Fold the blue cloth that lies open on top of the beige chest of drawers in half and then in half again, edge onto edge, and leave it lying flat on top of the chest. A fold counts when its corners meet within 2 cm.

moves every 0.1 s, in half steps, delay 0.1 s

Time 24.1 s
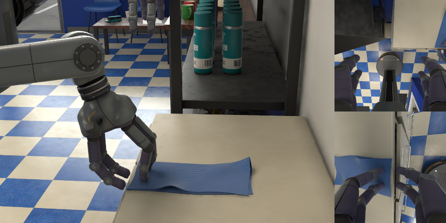C522 R478614451540591495409540510031t522475676i522525676m478526677r478475676e354553410 L485553543500600500488500401152t522588676i522412676m478412676r478588676e448504641

R488512501497500468500m500498499e426556520
R491510501496500473500
R496506501497500485500t500502499r500501500
R498502501499500496500i500500501r500501501
hold
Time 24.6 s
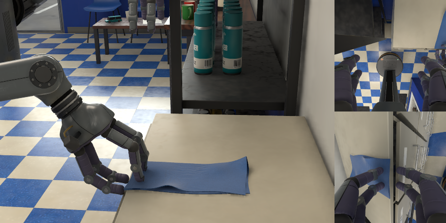C522 R477615452560580493421560509030t522475676i522525675m478524676r478475676e340563413 L485553543500600500488500401152t522588676i522412676m478412676r478588676e448504641

R500502500
Rr500501500
R500500500501500502500
R502496499502500506500
R503488498502500513500
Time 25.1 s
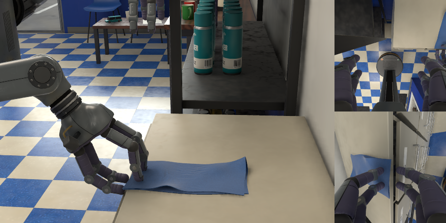C522 R477615452559580493420560509030t522476676i522524676m478524676r478475676e341562413 L485553543500600500488500401152t522588676i522412676m478412676r478588676e448504641

R509484499502500523500
R516484499503500532500
R520488498503500537500t500499500
R520490498503500537500
R519492499503500537500r500500499
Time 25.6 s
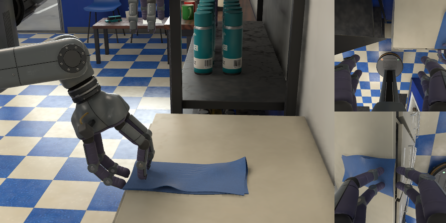C522 R480612451536593496407536510030t522476675i522524676m478524676r478476676e362548409 L485553543500600500488500401152t522588676i522412676m478412676r478588676e448504641

R514496500504500534500
R510502500504500524500r500499500
R504506499502500513500
R496506501499500503500
R490506500499500491500
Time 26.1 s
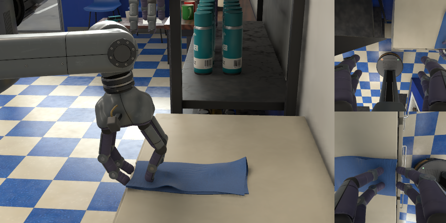C522 R482612451514599498402514511030t522475675i522525676m478524676r478476676e375541410 L485553543500600500488500401152t522588676i522412676m478412676r478588676e448504641

R486510500498500480500
R481512501496500473500t500501501
R478514500496500469500r500501500
R481514501495500465500r500502500
R484514501498500465500e416560512
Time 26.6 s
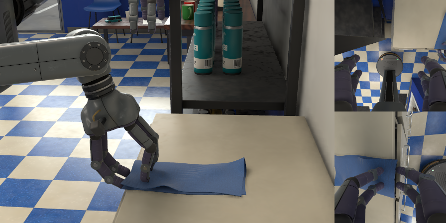C522 R479613451536593496407537510031t522474677i522525676m478524676r478474676e356552410 L485553543500600500488500401152t522588676i522412676m478412676r478588676e448504641

R487514502497500468500e421558516
R490512502498500472500t500502499
R490510502498500477500t500503499r500503499
R494506502498500487500
hold
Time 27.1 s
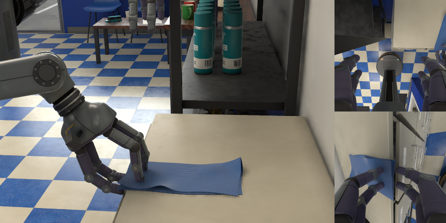C522 R477615452559580493420560509031t522474676i522524676m478524676r478475676e340563414 L485553543500600500488500401152t522588676i522412676m478412676r478588676e448504641

Rt500503499
Rr500502500
hold
Rt500505500i500495500m500496500r500504500
R498502501501500497500i500494500r500505500
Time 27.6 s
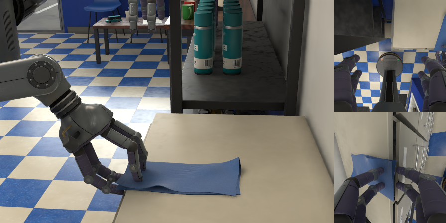C522 R477615452560580493421560509028t522476676i522523676m478524676r478476676e340563414 L485553543500600500488500401152t522588676i522412676m478412676r478588676e448504641

R498500501499500496500t500501500i500494500m500495500
R498500501498500494500t500499500i500494500m500495500r500505500
R498500501500500493500i500494500r500506500
R498498501500500493500i500494500m500495501
R498498501500500493500i500494499m500495500r500507499
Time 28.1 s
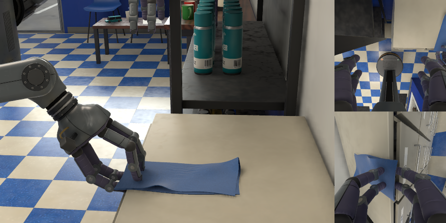C522 R476615452564576493424565508018t522477676i522514676m478517676r478480677e336565415 L485553543500600500488500401152t522588676i522412676m478412676r478588676e448504641

R500496500500500493500i500494500m500495500r500507499
R500496500498500494500i500494500m500494500r500507500
R498496501498500494500i500495500m500495500r500506500
R498496501498500494500i500499499m500494499r500507499
R500498500499500496500m500494500r500508499
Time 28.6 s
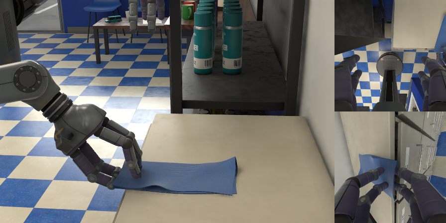C522 R476613452569572492428569508014t522477676i522509677m478509676r478487677e333567417 L485553543500600500488500401152t522588676i522412676m478412676r478588676e448504641

R500500500499500496500m500494500r500507499
Rm500499500r500508499
Rt500505498i500495498m500493496r500509496
Rt500507498i500491497m500489495r500512495
Ri500492497r500512494
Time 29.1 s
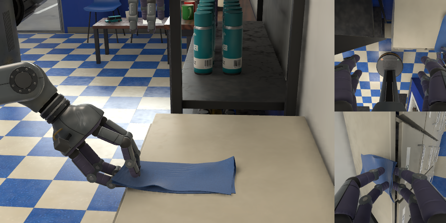C522 R476613452570571492430571508008t522481675i522508675m478509677r478489677e331567417 L485553543500600500488500401152t522588676i522412676m478412676r478588676e448504641

hold
Rt500502500i500493497m500489496r500512495
hold
Ri500493497r500513495
Rm500489496
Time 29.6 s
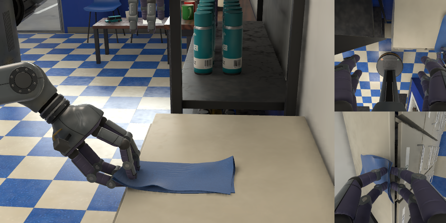C522 R476613452570571492429570508003t522484675i522506675m478507677r478489677e331567417 L485553543500600500488500401152t522588676i522412676m478412676r478588676e448504641

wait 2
R510486498500500507500t500501500r500514495e521494488
R518470497501500516500i500493498e550482477
R527454496501498519500m500488495
R534446496502498520500t500502499i500493498
R538446498503500525500t500504499i500492497m500484494r500513495
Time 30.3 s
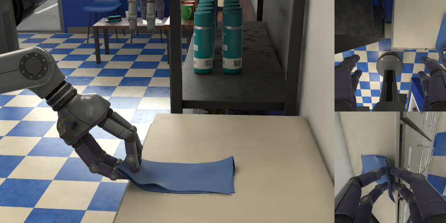C522 R479606451561579493422562508002t522484675i522505675m478510678r478491677e344560412 L485553543500600500488500401152t522588676i522412676m478412676r478588676e448504641

R541446496504500527500t500505498i500491496m500483493r500514494
R548452496503500529500t500506498i500490495m500482492r500516493
R554460494503500529500t500507497i500489494m500480491r500518492
R561470494502500530500i500487494m500479491r500519492
R566478493502500530500t500508497i500486493m500478490r500520491
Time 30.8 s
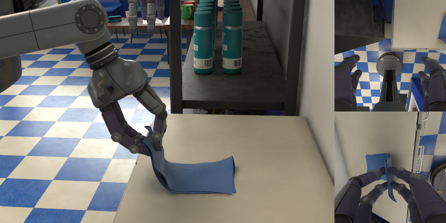C522 R491594450538593496408538510001t522484675i522504675m478509678r478491677e373539410 L485553543500600500488500401152t522588676i522412676m478412676r478588676e448504641

R570486493503500529500t500509497i500485493m500477489r500521490e613434534
R572498492503500529500t500510496i500484492m500476488r500523489e613444544
R569510491503502529500i500483491m500475488r500524489
R568522492503502529500t500511496i500482491m500474487r500525488
R563532493503500529500t500512495i500480490m500473486r500526487
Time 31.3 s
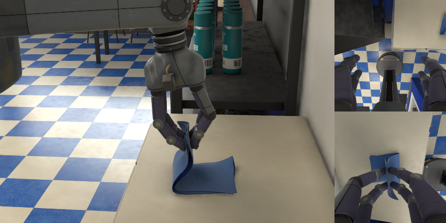C522 R509594448508600499401508511001t522484675i522504675m478509678r478491677e405527423 L485553543500600500488500401152t522588676i522412676m478412676r478588676e448504641

R558540492502500528500t500513495i500479489m500471485r500527486
R549542493500500522500t500514494i500478488m500470484r500528485
R540540494500500514500i500477487m500469483r500530484
R531534496500500510500t500515493i500476486m500468482r500531483
R522526497499500506500t500516493i500475486m500467482r500532483
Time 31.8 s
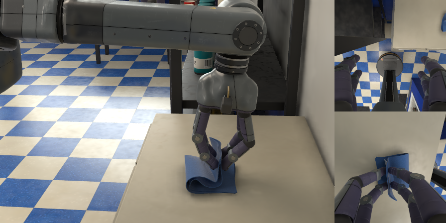C522 R523605447485599502402485511000t522484675i522504675m478508678r478491677e428533440 L486553543500600500488500401152t522588676i522412676m478412676r478588676e448504641

R512516496499500503500t500517493i500474485m500466481r500533482
R503506498t500518492i500473484m500465480r500534481
Ri500472483m500464479r500535480
hold
hold
